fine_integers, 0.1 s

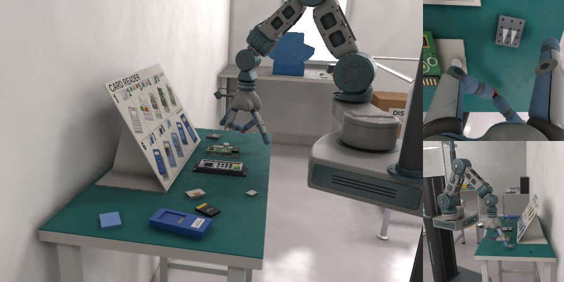R 485 -111 32, 2 -1 -100, -36 -93 0, 6, tips 0 -12 127, 118 0 143, 0 13 127, -119 0 142. Base. Camera -95 1029 429, 50 -81 -32, -84 -54 3
48493,-11127,3218,30835,-5740,290,611,0,-1246,12747,11847,0,14302,0,1265,12728,-11912,0,14231,0,0,0

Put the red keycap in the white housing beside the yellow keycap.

45795,-4882,3311,31306,-1939,569,458,0,-1197,12697,11832,0,14315,0,1183,12641,-11862,0,14271,5,1,3
